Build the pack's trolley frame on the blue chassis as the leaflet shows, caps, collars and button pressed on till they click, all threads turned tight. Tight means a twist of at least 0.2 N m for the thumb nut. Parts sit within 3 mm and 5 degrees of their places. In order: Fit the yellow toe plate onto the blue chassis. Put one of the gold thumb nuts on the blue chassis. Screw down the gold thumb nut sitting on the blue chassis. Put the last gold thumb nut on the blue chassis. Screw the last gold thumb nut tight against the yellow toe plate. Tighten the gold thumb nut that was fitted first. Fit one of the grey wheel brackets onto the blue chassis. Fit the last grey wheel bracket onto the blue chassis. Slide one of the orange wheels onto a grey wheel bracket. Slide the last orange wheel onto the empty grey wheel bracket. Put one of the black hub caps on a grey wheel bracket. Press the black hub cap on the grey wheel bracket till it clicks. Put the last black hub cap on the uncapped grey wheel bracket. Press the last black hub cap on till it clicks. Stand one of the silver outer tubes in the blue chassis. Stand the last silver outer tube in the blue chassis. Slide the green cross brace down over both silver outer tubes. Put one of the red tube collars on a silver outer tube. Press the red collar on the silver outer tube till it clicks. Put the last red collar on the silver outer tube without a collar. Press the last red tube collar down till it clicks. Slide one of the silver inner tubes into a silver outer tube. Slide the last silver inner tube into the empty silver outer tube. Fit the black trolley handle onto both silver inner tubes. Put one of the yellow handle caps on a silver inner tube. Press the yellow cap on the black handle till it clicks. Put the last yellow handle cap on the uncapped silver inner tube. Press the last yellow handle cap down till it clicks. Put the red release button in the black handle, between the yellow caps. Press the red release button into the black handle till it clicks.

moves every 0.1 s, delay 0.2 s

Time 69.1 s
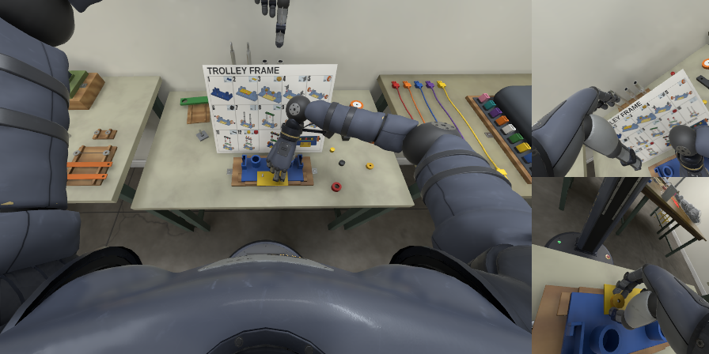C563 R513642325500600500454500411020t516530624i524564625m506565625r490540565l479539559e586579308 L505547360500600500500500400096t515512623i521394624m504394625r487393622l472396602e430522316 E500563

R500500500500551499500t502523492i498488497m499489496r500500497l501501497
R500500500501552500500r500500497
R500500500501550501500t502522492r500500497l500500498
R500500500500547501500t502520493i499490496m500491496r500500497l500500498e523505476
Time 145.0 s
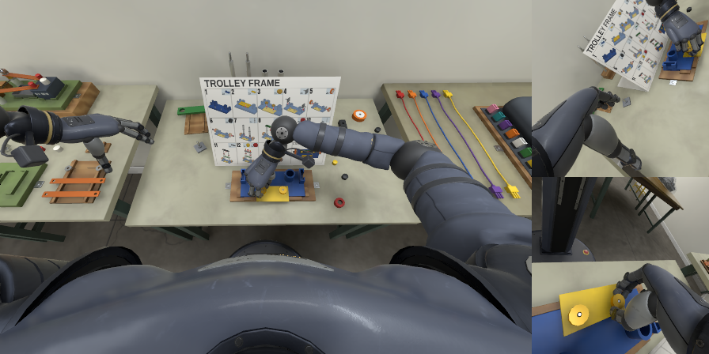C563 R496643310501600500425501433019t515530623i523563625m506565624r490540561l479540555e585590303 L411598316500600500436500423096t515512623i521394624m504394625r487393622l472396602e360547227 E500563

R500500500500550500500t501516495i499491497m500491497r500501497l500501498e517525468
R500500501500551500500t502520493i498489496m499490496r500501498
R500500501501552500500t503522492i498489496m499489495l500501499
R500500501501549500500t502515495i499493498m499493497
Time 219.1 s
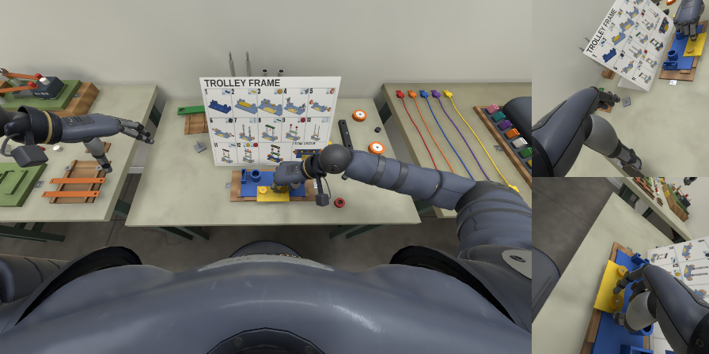C563 R513643310500600500401500517013t504527624i527565625m507544567r490541560l478541554e612591280 L411598316500600500436500423096t515512623i521394624m504394625r487393622l472396602e360547227 E500563

Rt513517497i491483494
Rt515510498i493486495m500500501
Rt514510498r500500501
Rt514511497i493486494m500500501l501500501
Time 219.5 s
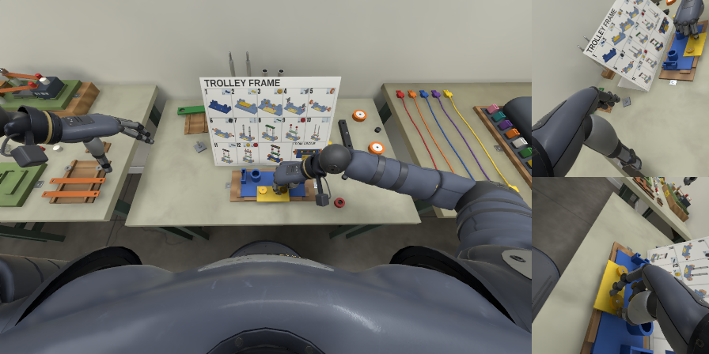C563 R513643310500600500401500517001t502535624i529559625m507544568r490541561l478541555e612591280 L411598316500600500436500423096t515512623i521394624m504394625r487393622l472396602e360547227 E500563

Rt514512497
Rt515513496i493486493
Rt515514495i494485493
Rt516515495
Ri496484494
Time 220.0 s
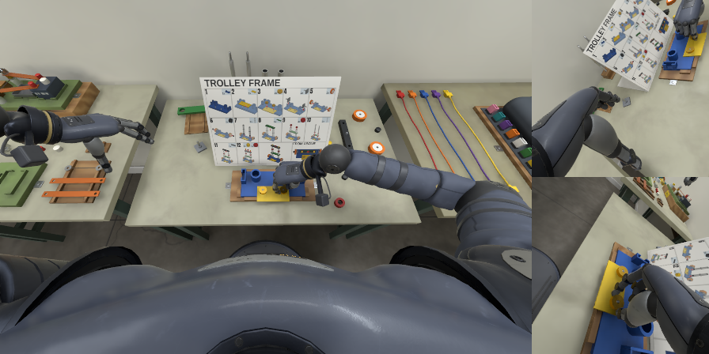C563 R513643310500600500401500517004t504533624i525560625m507544569r490541562l479541556e612591280 L411598316500600500436500423096t515512623i521394624m504394625r487393622l472396602e361547227 E500563

Rt516516495i497484494
Rt508496501i496503500
Rt508494501i498506500
Rt506494501
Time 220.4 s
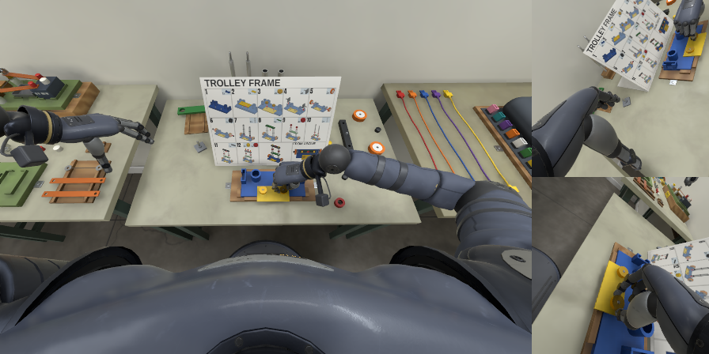C563 R513643310499600500401500516006t504532623i521562625m507544569r490541562l479541556e612591280 L411598316500600500436500423096t515512623i521394624m504394625r487393622l472396602e361547227 E500563

Rt500497500i504502500
Rt492501500i508498500
Rt489505500i511495500
Rt490507500i510493500
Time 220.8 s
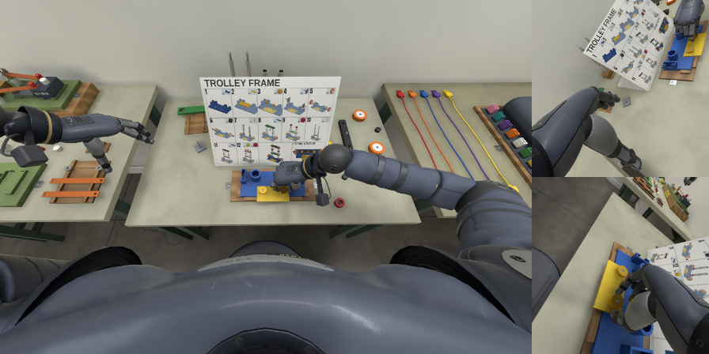C563 R513643310500600500401500517015t511526624i519568626m507544569r490541562l479541556e612591280 L411598316500600500436500423096t515512623i521394624m504394625r487393622l472396602e360547227 E500563

Rt497509500i503492499
Rt506513499i496487497
Rt512516497i491483494
Rt515511498i492486495
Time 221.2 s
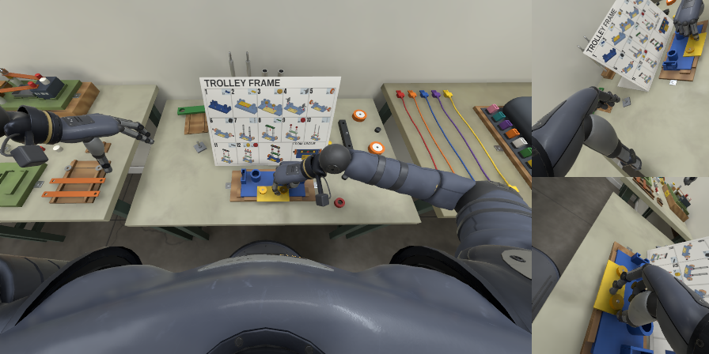C563 R513643310500600500401500517006t500532624i531561626m507544569r490541562l479541556e612591280 L411598316500600500436500423096t515512623i521394624m504394625r487393622l472396602e360547227 E500563

hold
Rt514511498i494487495
hold
Rt514512497
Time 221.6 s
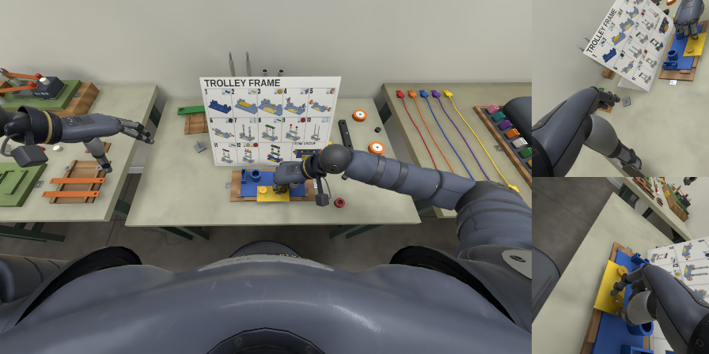C563 R513643310500600500401500517003t503534624i527559626m507544569r490541562l479541556e612591280 L411598316500600500436500423096t515512623i521394624m504394625r487393622l472396602e360547227 E500563

Ri495486494
Rt514513496
Ri495486494
Rt514514496i495486494
Rt503498500i498502500
Rt501496500i500504500
Rt501495501i502505500
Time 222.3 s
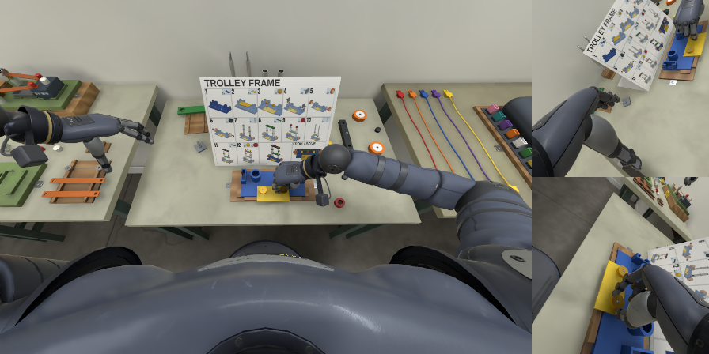C563 R513643310500600500401500517005t505533624i524561625m507544569r490541562l479541556e612591280 L411598316500600500436500423096t515512623i521394624m504394625r487393622l472396602e361547227 E500563

Rt499497500i503502499
Rt496500500i504500500
Rt494503500i505497500
Rt494504500i505496500
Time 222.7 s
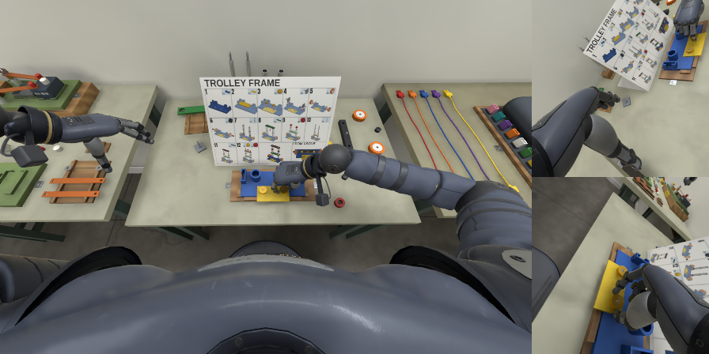C563 R513643310500600500401500517012t505528624i526565625m507544569r490541562l479541556e612591280 L411598316500600500436500423096t515512623i521394624m504394625r487393622l472396602e360547227 E500563

Rt497505500i502495500
Rt505509499i497491498
Rt511515498i492485496
Rt514516497i492483494
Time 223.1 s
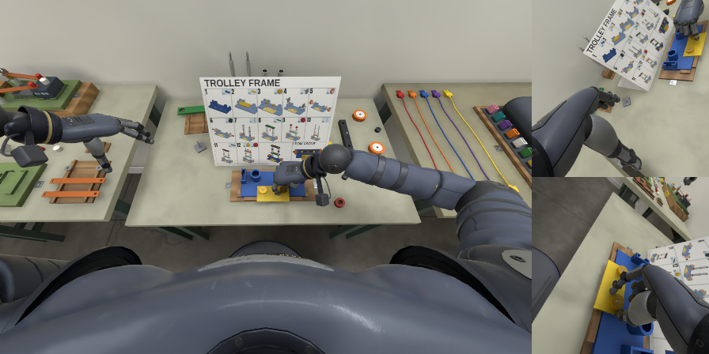C563 R513643310500600500401500517006t499531624i531562625m507544569r490541562l479541556e612591280 L411598316500600500436500423096t515512623i521394624m504394625r487393622l472396602e360547227 E500563

Rt514511499i493486496
Rt514511498i494487495
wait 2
Rt514512498
Ri494487494
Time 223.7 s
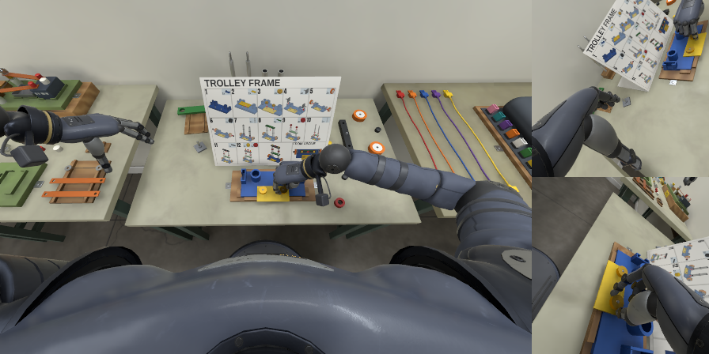C563 R513643310500600500401500517003t503534624i527559626m507544569r490541562l479541556e612591280 L411598316500600500436500423096t515512623i521394624m504394625r487393622l472396602e360547227 E500563

Rt513512497
hold
Rt513513497i496486495
Rt508513497i497487495
Rt502504499i501496498
Rt498497500i504503500
Rt499495500i502504500
Rt503494500i497506500
